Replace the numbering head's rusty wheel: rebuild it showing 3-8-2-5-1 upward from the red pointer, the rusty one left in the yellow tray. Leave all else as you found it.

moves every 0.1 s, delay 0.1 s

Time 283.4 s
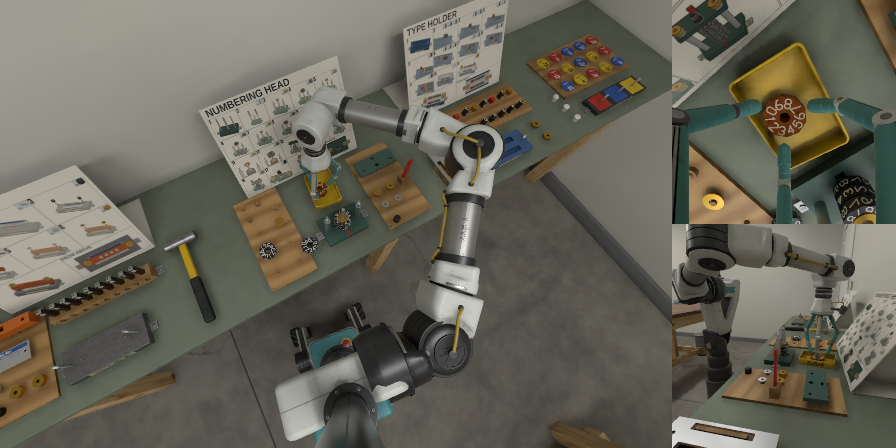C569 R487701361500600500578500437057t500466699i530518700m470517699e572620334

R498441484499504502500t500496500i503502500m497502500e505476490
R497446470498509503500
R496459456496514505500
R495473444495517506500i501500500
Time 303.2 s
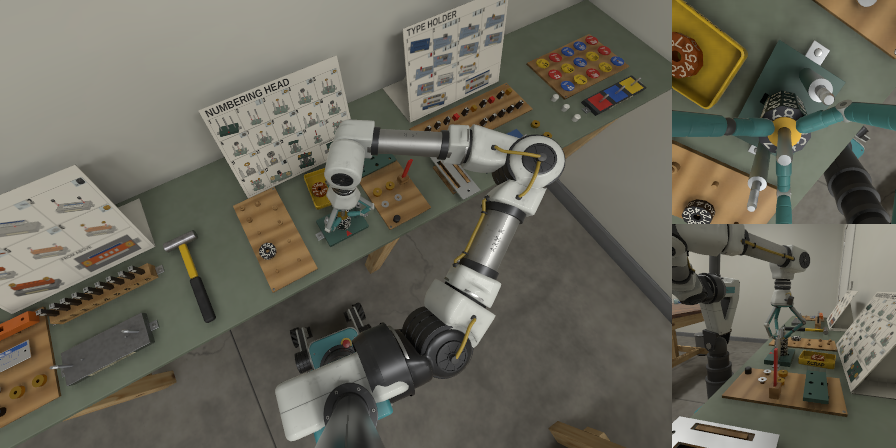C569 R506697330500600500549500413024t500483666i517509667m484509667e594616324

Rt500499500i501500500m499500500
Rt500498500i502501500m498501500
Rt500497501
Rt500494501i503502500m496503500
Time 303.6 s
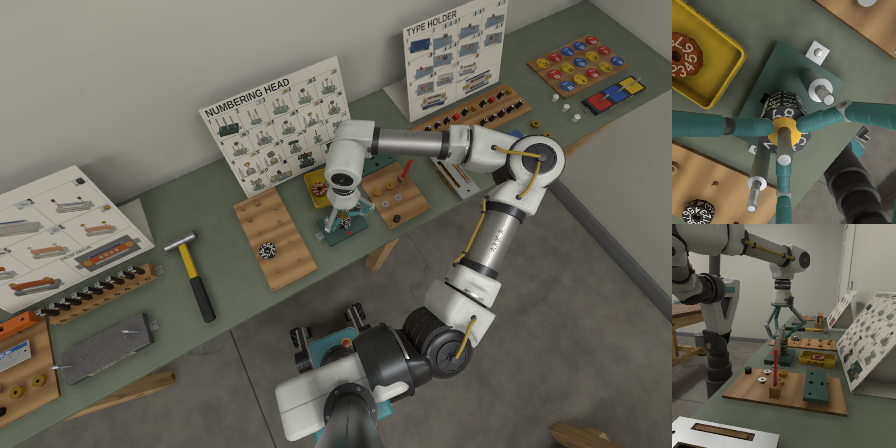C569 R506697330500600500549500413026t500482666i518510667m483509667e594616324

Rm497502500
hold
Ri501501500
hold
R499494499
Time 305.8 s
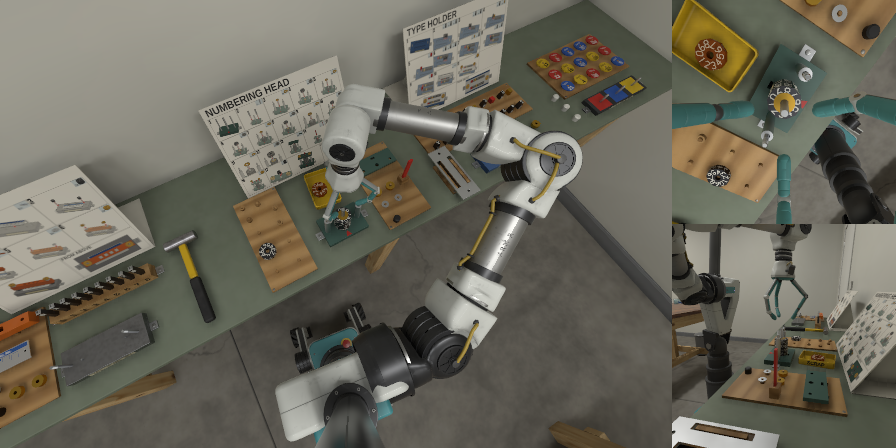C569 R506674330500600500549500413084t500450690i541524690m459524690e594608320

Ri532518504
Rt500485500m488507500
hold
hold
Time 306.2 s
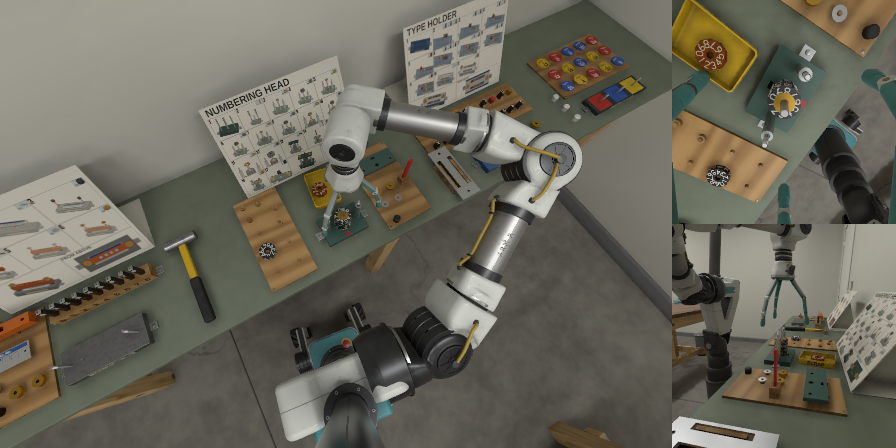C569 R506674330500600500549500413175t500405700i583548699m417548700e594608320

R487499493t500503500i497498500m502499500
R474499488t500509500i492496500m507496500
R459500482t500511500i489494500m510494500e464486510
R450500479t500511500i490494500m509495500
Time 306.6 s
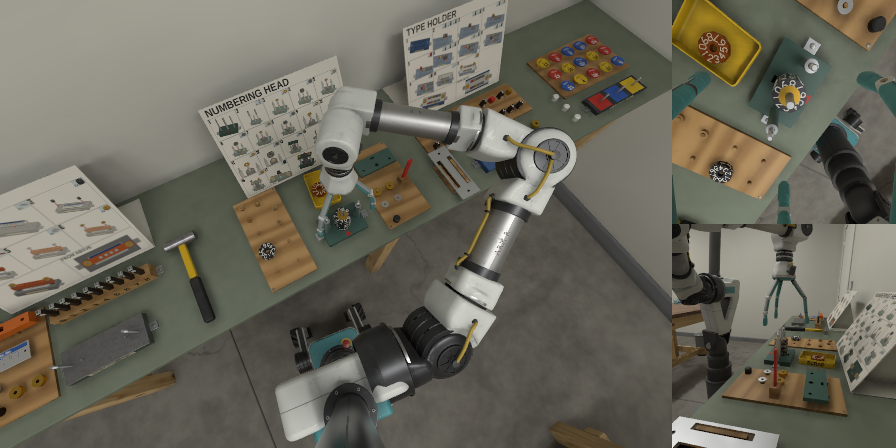C569 R501674328500600500549500413166t500411700i577544700m422545700e590607321

R446500477t500511500i490494500m509495500
R445500477t500511500i490494500m509495500
R445501477t500511500i490494500m509495500
R445501477t500511500i490494500m509495500e449489505
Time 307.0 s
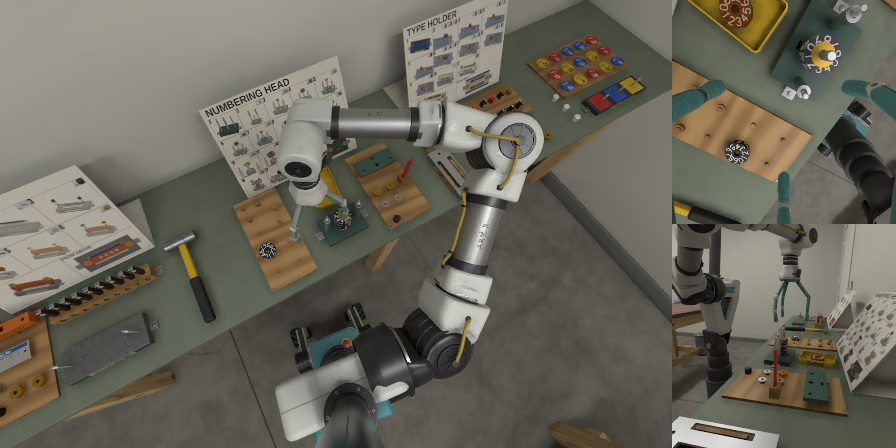C569 R482674320501600500549500413131t500428700i561535699m437537700e570600325

R445501476t500511500i489494500m509495500
R445501477t500511500i489494500m509495500
R446506477t500511500i489494500m509495500
R448512478t500511500i490494500m510494500
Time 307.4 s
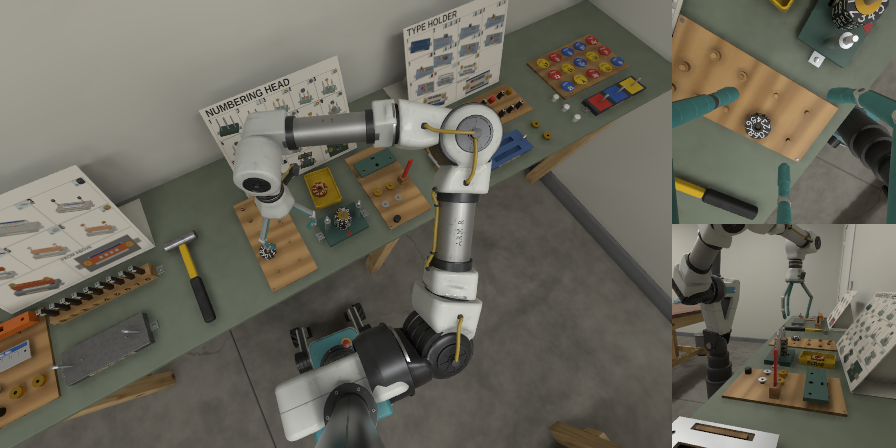C569 R464675313501600500549500413101t500443700i547527699m448530700e551597326

R454525480t500511500i490494500m510494500
R462537483500501501500t500512500i490494500m510494500e460512503
R474549488t500511500i496498500m510494500
R485553493t500505500i496498500m504498500
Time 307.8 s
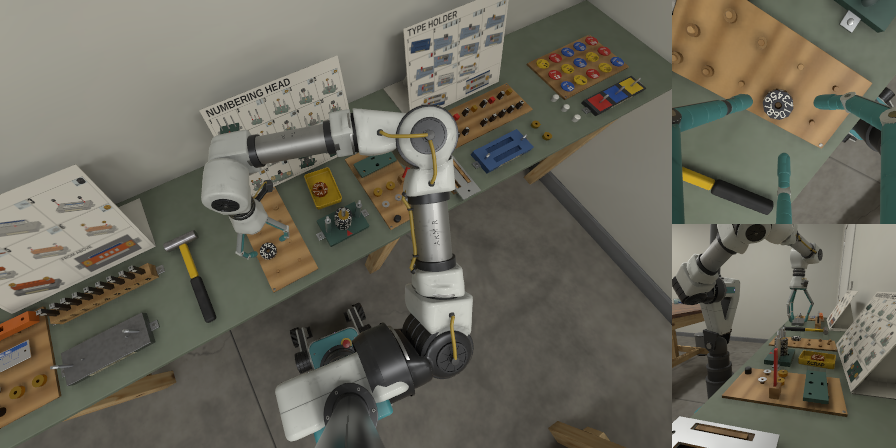C569 R452684308501600500549500413074t500457700i536521699m460523700e539598326

R494549496t500502500m505497500
R498539498t500504499i495497499m505497499
R500524498t500512497i487492497m514492497
Rt500499500i501500500m501500500
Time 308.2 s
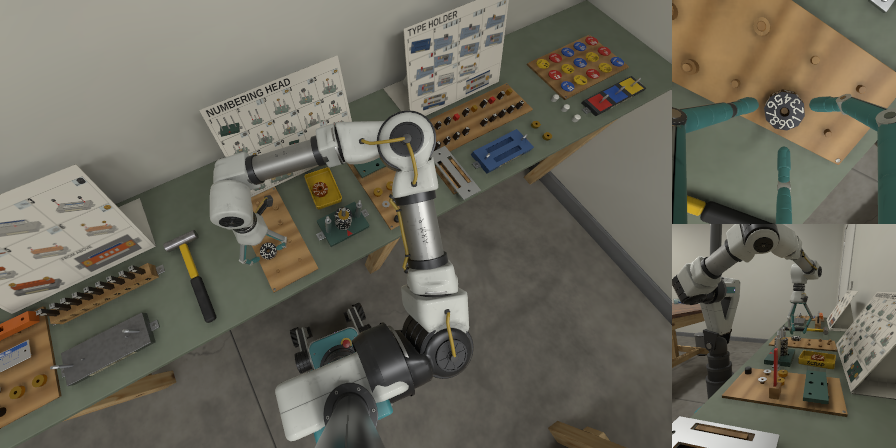C569 R450699307500600500549500413060t500464699i531518699m468519699e533605328

Rt500495501
hold
hold
Rm499500500
R499502499
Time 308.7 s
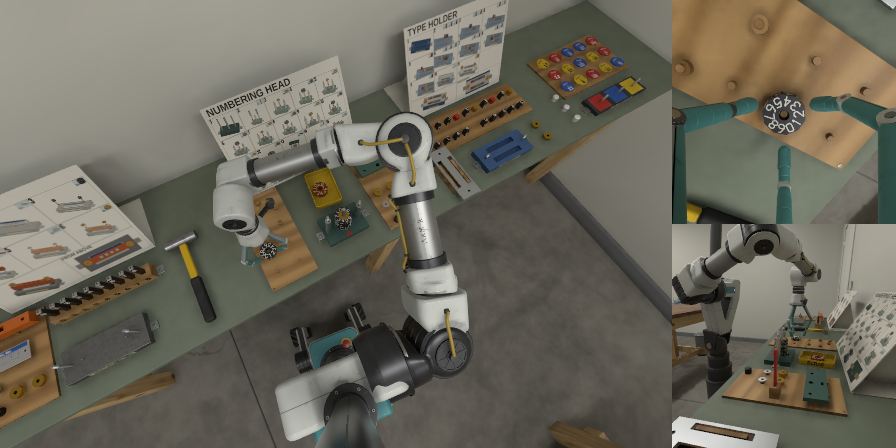C569 R450701307500600500549500413064t500462699i533519699m467519700e533606329

R499507499
R500512499
R500515499
R500513498
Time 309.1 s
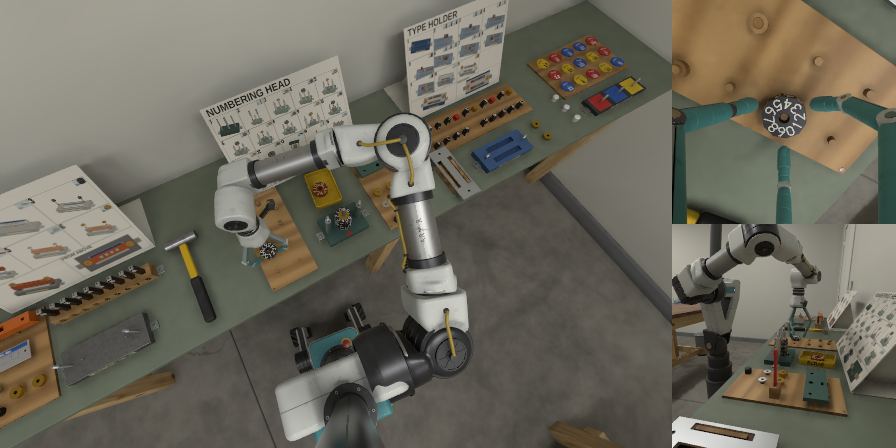C569 R450704307500600500549500413064t500462699i533519699m467519700e532607330

hold
hold
R499500499
Rt500505500i496498500m504498500
hold
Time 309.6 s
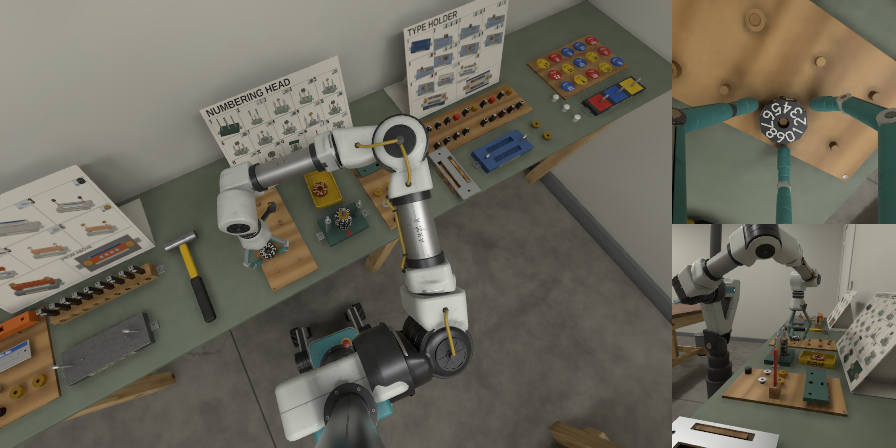C569 R450707307500600500549500413064t500462699i533519699m467519700e532609330

Rt500505500i496498500m504497500
Rt500505500i496498500m504497500
Rt500505500i496498500m505497500
Rt500505500i496498500m505498500
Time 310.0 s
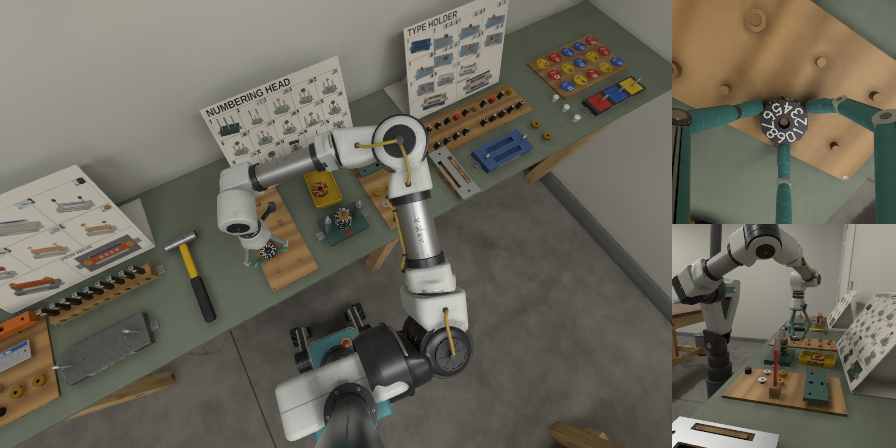C569 R450707307500600500549500413052t500469699i529516699m472516700e532609330

Rt500501500i499500500m501500500
Rt500507498i491495498m509495497
Rt500513496i483490495m517490495
Rt500517495i479487493m522487493
hold
Ri479488494
R500495499
R500490499
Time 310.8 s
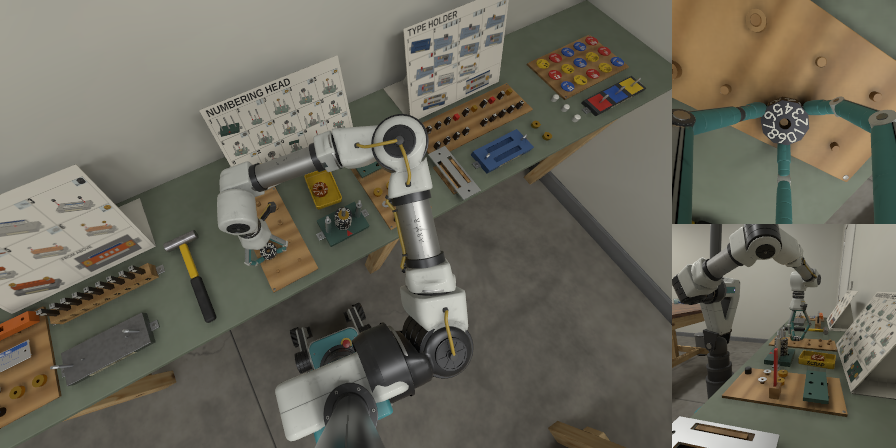C569 R450707307500600500549500413045t500472699i526515699m475514699e532609330

R500482499
R499473498
R499462498e507483493
R500452499e509479491
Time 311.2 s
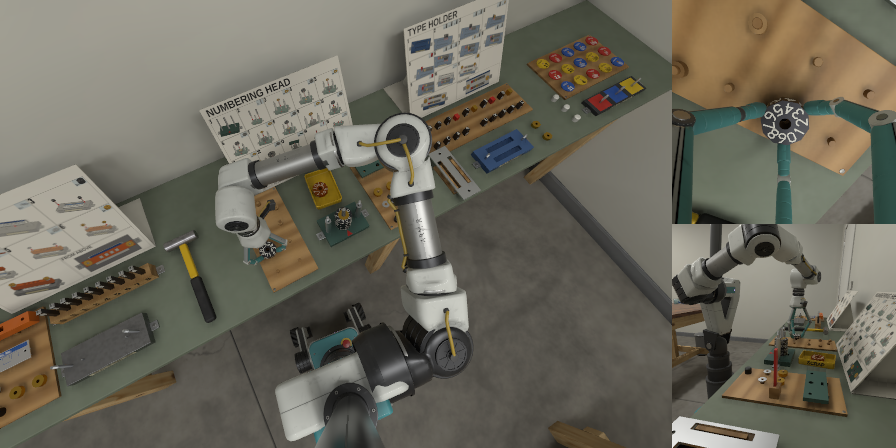C569 R450701307500600500549500413045t500473699i526515699m475514699e533606329

R505445501e514477490
R513441504
R525447509
R538457514
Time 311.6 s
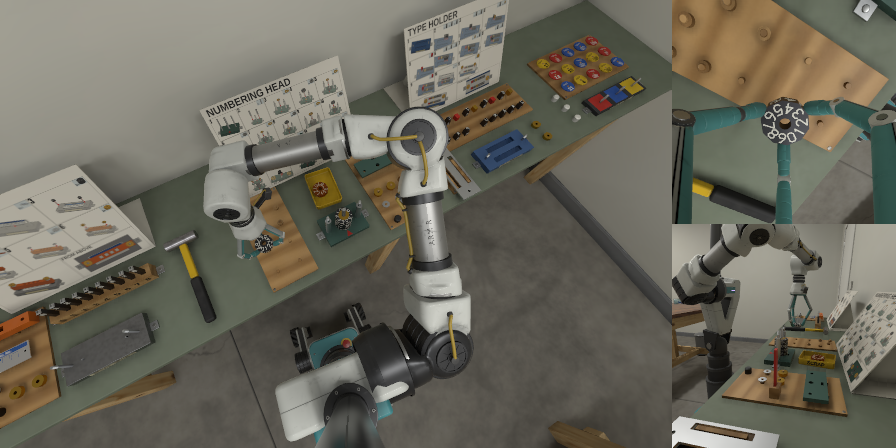C569 R452686308500600500549500413045t500473699i526515699m475514699e537599326

R550472519
R557484521
R560493523e563508500
R560497522e563510497
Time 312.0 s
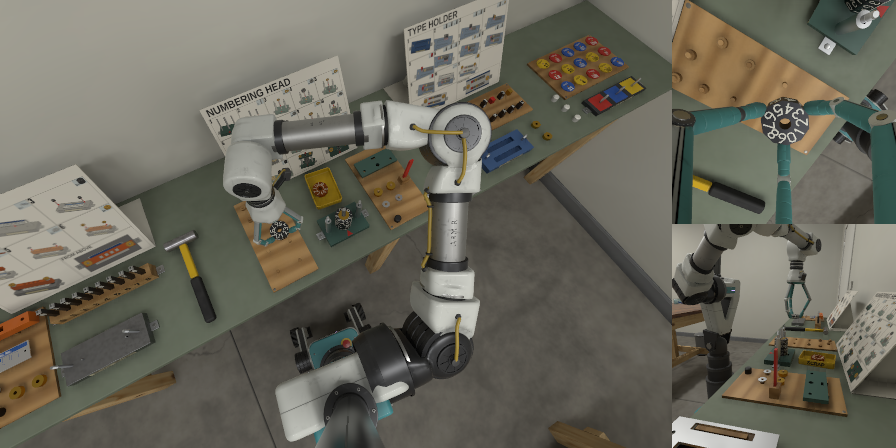C569 R466675314500600500549500413045t500473699i526515699m475514699e554597326

R560498522e562513495
R560499522e561515492
R559499522m522489493
R557499522
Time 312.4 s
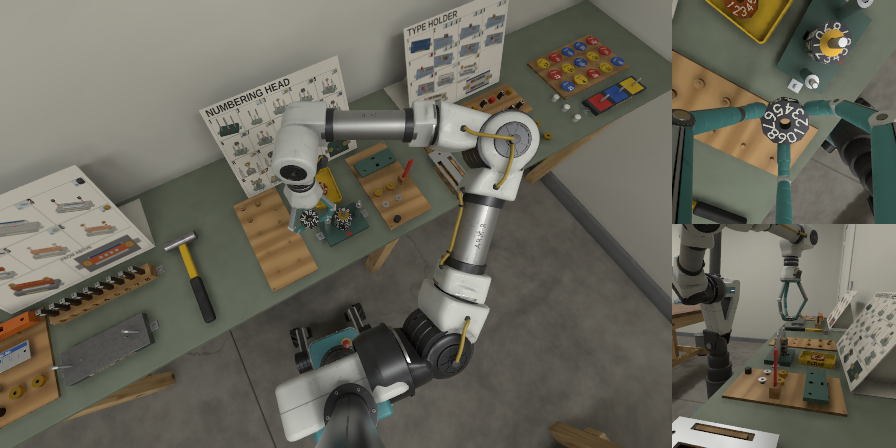C569 R486674321499600500549500413045t500473699i526515699m475514699e575601324

R550500519
R539503515
R525504508
R512503503t500514497i478488493m521487493
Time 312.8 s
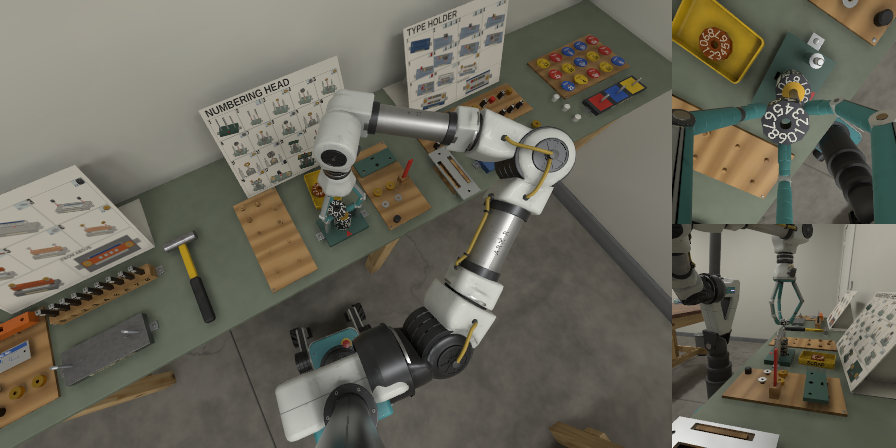C569 R504675329499600500549500413045t500473699i526515699m475515699e593608320

R504500500
hold
hold
R499499499500500499500
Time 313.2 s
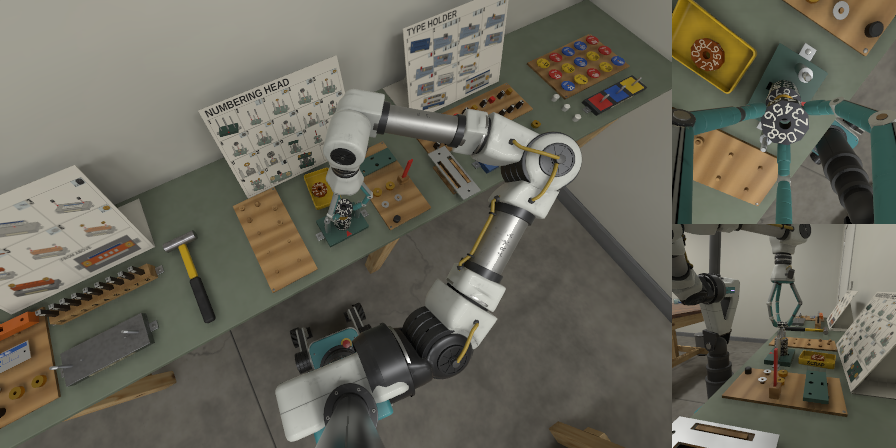C569 R506676330500600500549500413045t500472699i526515699m475514699e594608320

R498500499
R498502499
R498505499
R499507499
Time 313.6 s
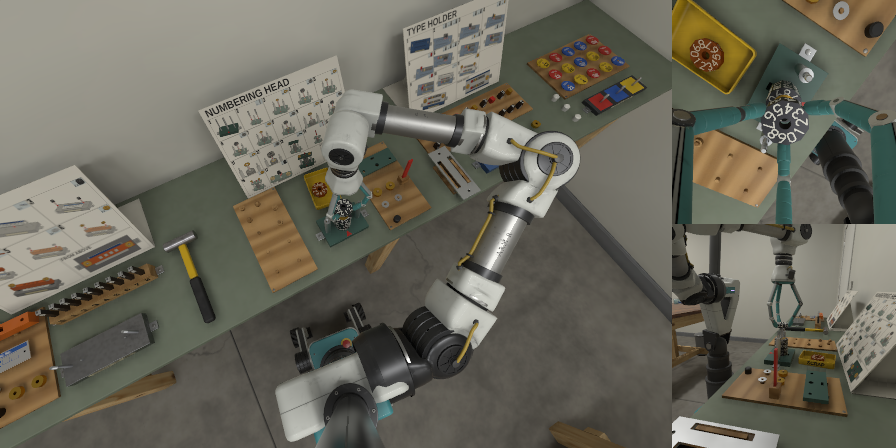C569 R506677330501600500549499413045t500472699i526515699m475514699e593609320

R499510499
R500515499
R500520499i478489493m522489493e503508502
R500522498e503508502
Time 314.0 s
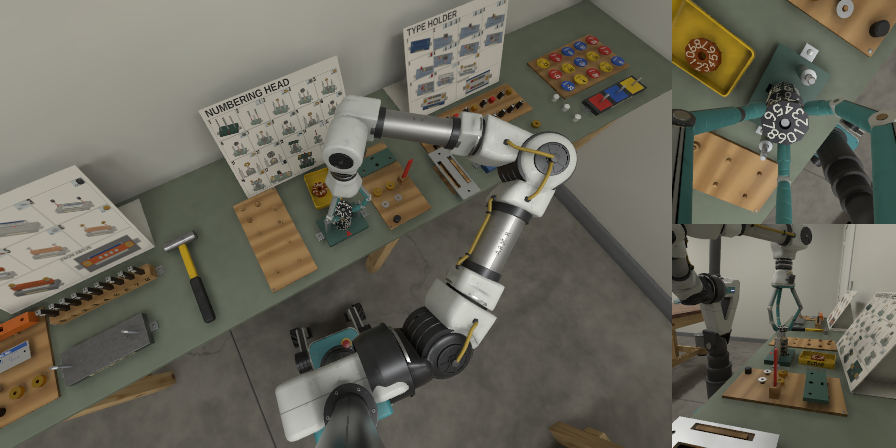C569 R506681330501600500549499413045t500472699i526515699m475514699e593610321

R499519498
R499512499
hold
R499501498
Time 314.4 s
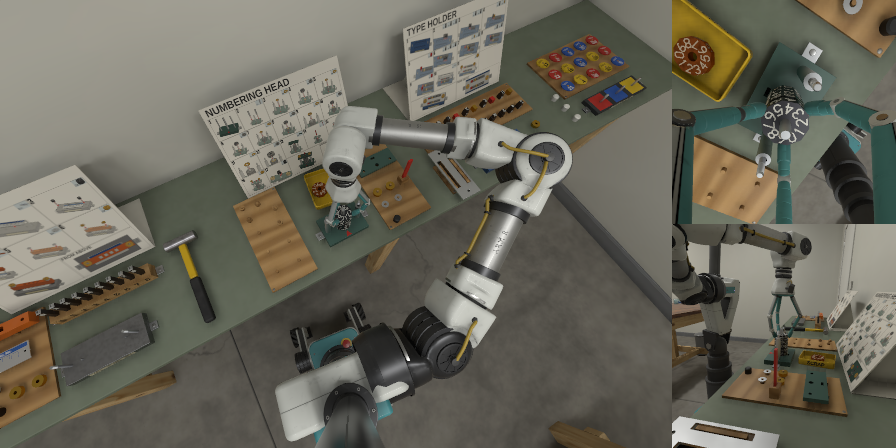C569 R506688330501600500549499413045t500473699i526516699m475515699e593612322

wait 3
R500499499t500507498i489494497m511494497
Rt500499500i500500501m500500501
Ri501500500m499500500
Rt500499500i501501500m499501500
Rt500498500i501501499m499501499
Rt500497500i502501500m498501500
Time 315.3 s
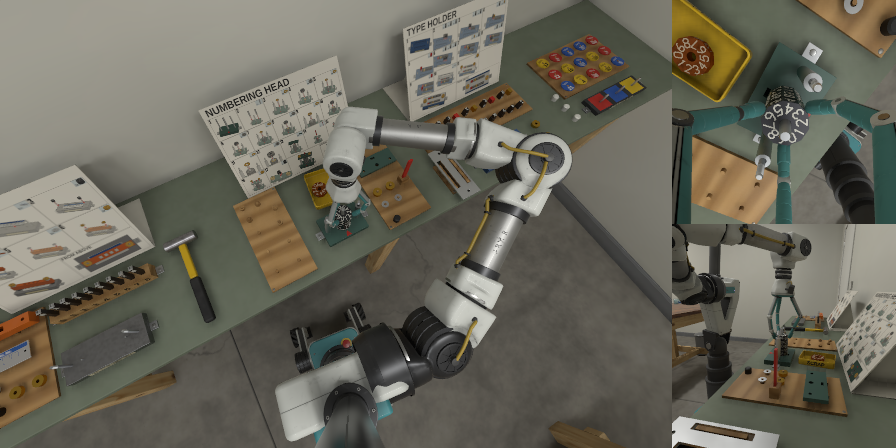C569 R506688330501600500549499413050t500470699i528517699m472516700e594612322

Rt500494500i505502500m496503500
Rt500494500i504502500
Ri502501500
hold
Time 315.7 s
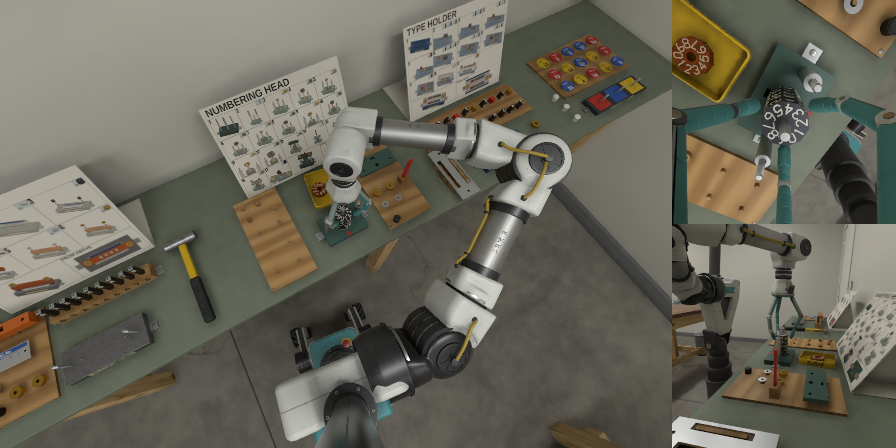C569 R506688330501600500549499413060t500464699i532519699m469518700e594612322

R499493498m499500500
R499482498
R501470501
R504460507
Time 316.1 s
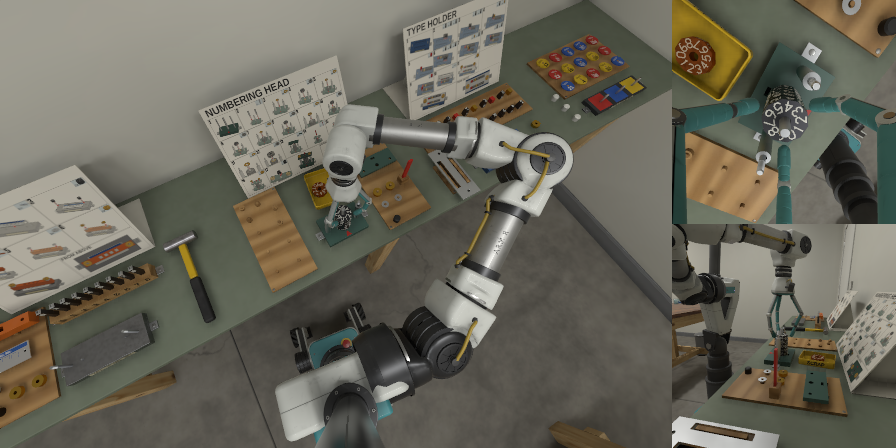C569 R506684330501600500549499413061t500463699i532519699m468519699e594611322

R511464520t500494500i505503500m495503500
R521476537t500488500i510506500m490506500e517503492
R530489551t500484500i514508500m486508500e520510493
R535496559e519512494
